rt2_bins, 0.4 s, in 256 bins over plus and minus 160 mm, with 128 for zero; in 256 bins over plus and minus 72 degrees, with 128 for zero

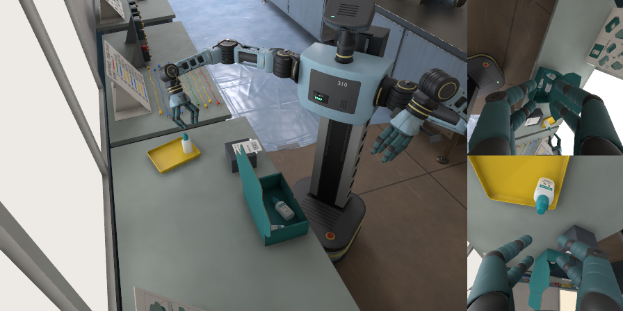R 438 -479 955, 20 51 -84, -97 22 -10, 37, tips 19 -27 131, 19 26 131, -19 26 131, -19 -26 131. L 416 281 1147, 40 -27 -88, 87 -19 46, 26, tips 19 21 131, 19 -21 131, -19 -21 131, -19 20 131. Base. Camera 1206 387 1820, -56 -47 -68, -59 80 -6

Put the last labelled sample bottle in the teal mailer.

0 132 114 125 131 133 121 170 128 128 128 128 128 128 128 128 128 128 128 128 128 128 128 128 128 128 196 128 128 128 128 128 128 128 128 128 128 128 128 128 128 128
